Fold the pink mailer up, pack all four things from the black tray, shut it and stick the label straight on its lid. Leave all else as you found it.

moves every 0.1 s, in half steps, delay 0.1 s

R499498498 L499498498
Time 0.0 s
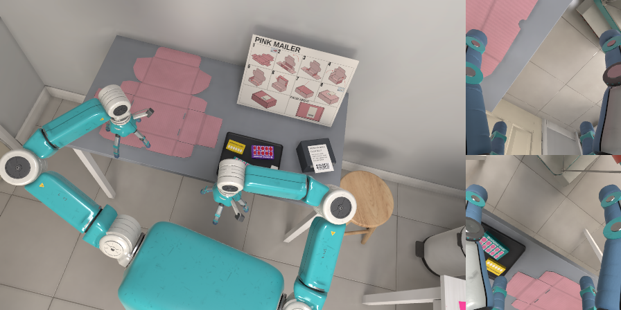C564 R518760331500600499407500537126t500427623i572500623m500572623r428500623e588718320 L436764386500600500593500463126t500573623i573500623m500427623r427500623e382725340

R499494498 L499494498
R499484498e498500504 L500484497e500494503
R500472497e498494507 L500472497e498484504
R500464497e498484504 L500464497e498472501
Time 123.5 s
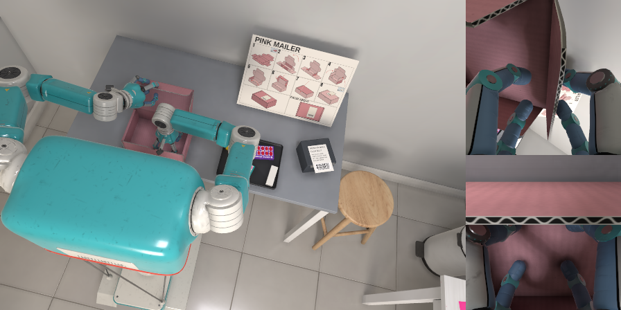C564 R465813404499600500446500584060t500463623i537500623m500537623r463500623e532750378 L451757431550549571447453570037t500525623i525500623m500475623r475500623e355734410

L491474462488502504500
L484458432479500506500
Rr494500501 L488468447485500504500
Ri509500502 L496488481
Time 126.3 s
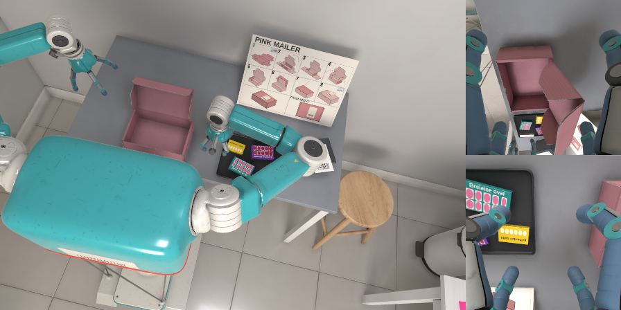C564 R512776390500600500445500584084t500451623i549500623m500549623r451500623e576727358 L407746431519598505447506585126t500572623i573500623m500427623r427500623e332711403

R500498500500500500500
hold
R499498498
hold
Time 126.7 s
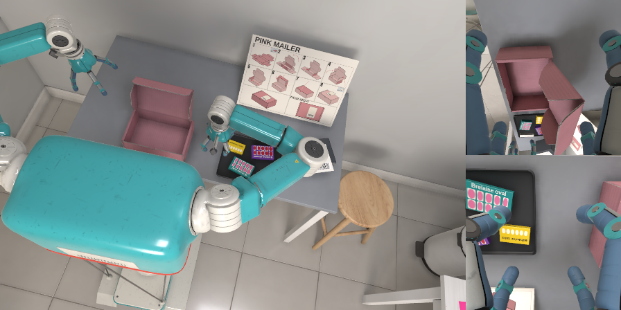C564 R512776390500600500445500584084t500451623i549500623m500549623r451500623e576727357 L407746431519598505447506585126t500572623i573500623m500427623r427500623e332711403

L499496498
R499500498 L498496497
hold
hold
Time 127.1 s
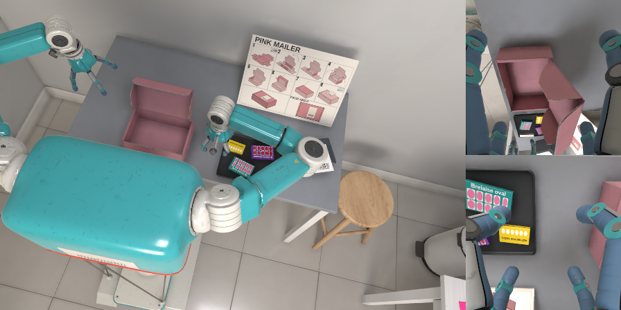C564 R512776390500600500445500584084t500451623i549500623m500549623r451500623e576727357 L407746431519598505447506585126t500572623i573500623m500427623r427500623e332711403

hold
R500496497 L502498496
R500496490 L501498492 B503500502
R500498483500502500500 L502496486 B506500505
R500500480 L501498484 B509500509
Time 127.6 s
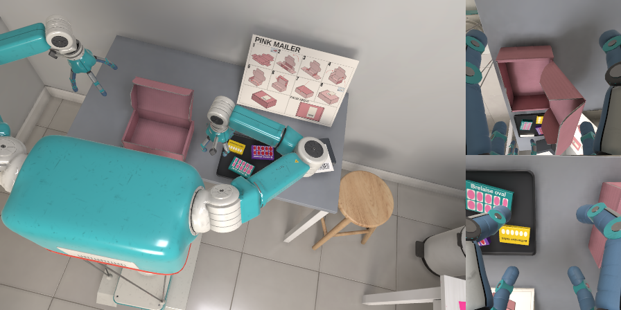C564 R512776389500600500446500584084t500451623i549500623m500549623r451500623e577727358 L407746430519598505447506585126t500572623i573500623m500427623r427500623e332711403

R498498474 L500498477500502500500 B511500512
R498496467500502500500 L501496474 B513501513
R501496464 L505496474500504500500 B514501512
R504498465500504500500 L509498478 B513502510
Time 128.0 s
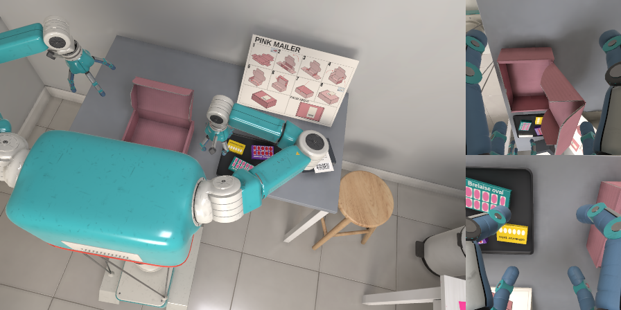C564 R511776390500600500444500583084t500451623i549500623m500549623r451500623e578727364 L405746430519598506445506583126t500572623i573500623m500427623r427500623e329710404

R504498462500506500500 L512498479500504500500 B512502509
R505496464 L510496480500506500500 B512503507
R506498471500504500500 L509496486 B510503505
R503500480498504501500 L510498493500504500500 B506504502
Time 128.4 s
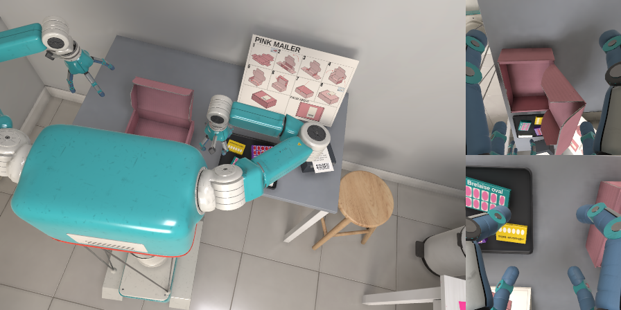C564 R511776391501600500444500583084t500451623i549500623m500549623r451500623e580726371 L405746429519598506445506583126t500572623i573500623m500427623r427500623e329711405

R504496485 L509496496
R503496490500502500500 L506496498500502500500
hold
hold
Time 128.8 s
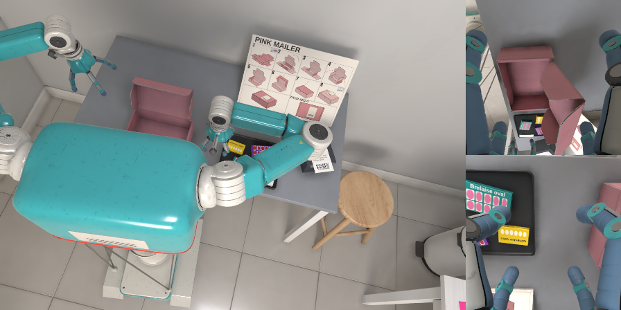C564 R512776389500600499445501584084t500451623i549500623m500549623r451500623e581726371 L407745430519598505446506584126t500572623i573500623m500427623r427500623e330711408

hold
hold
R546512508500494500500t500495500i505500500m500505500r495500500 B500500500
R590528520500488500500
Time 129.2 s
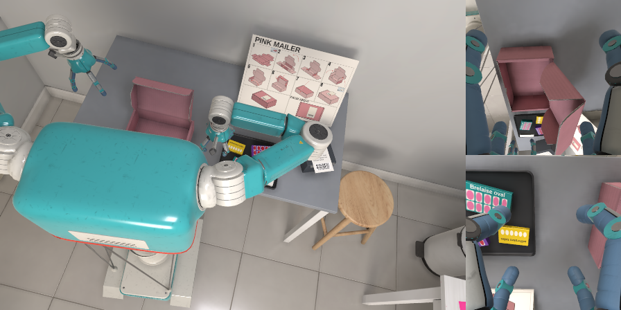C564 R512776390500600499445501583085t500451623i550500623m500549623r451500623e584725367 L407746430519598505447506584126t500572623i573500623m500427623r427500623e330711408

R608532521503486500500
R608532521503484500500
R608532524502484499500
R604534522500486500500m500501500
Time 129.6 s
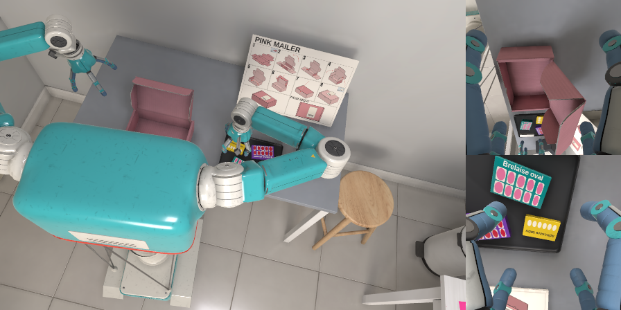C564 R533783394500600500437500578093t500446623i554500623m500553623r446500623e591719352 L407746430519598505447506584126t500572623i573500623m500427623r427500623e330711408

R590552517500490500500
R571568515
R540546507502498499500
R513514500
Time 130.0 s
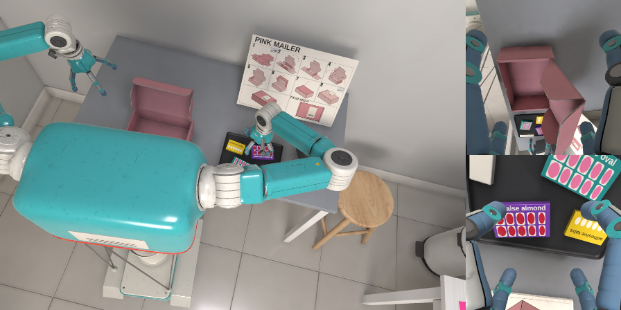C564 R552795399499600500432500573094t500446623i554500623m500554623r446500623e593717344 L407746430519598505447506584126t500572623i573500623m500427623r427500623e330711408

hold
hold
hold
hold
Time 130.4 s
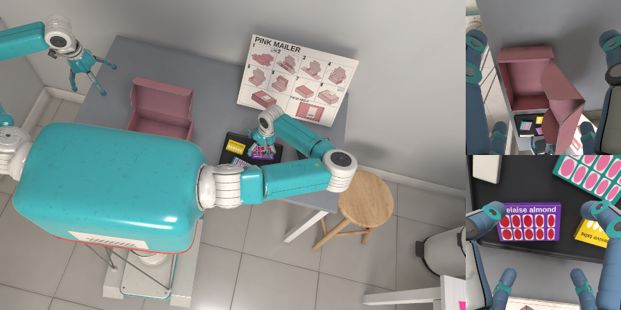C564 R554797399500600500431500573094t500446623i554500623m500554623r446500623e593718344 L407746430519598505447506584126t500572623i573500623m500427623r427500623e330711408

R498496501
hold
hold
hold
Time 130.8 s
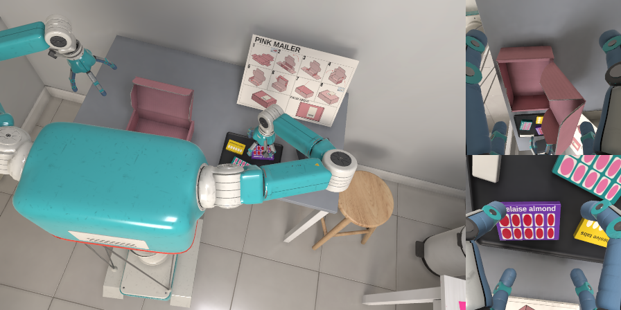C564 R554797400500600500431500573094t500446623i554500623m500554623r446500623e593718344 L407746430519598505447506584126t500572623i573500623m500427623r427500623e330711408

R513528500500498500500t500503500i496500500m500495500r504500500
R522554503t500507500i489500500m500489500r510500500
R517542502500498500500t500503500i496500500m500495500r504500500
Rt500499500i502500500m500502500r498500500
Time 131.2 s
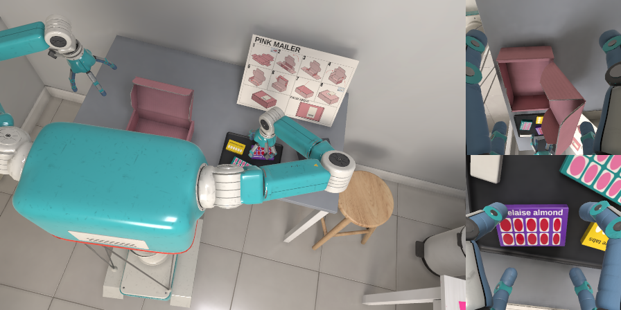C564 R556803400499600500431500572088t500449623i551500623m500550623r449500623e593721344 L407746430519598505447506584126t500572623i573500623m500427623r427500623e330711408

R500498497i505500500
hold
hold
R500500500
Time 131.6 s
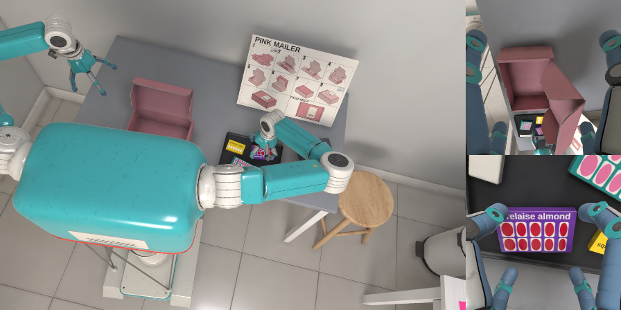C564 R557805400500600500430500572089t500448623i552500623m500551623r448500623e593722344 L407746430519598505447506584126t500572623i573500623m500427623r427500623e330711408

R499512498
R499528498
R502534499
R500532500t500506500i496500500m500495500r504500500
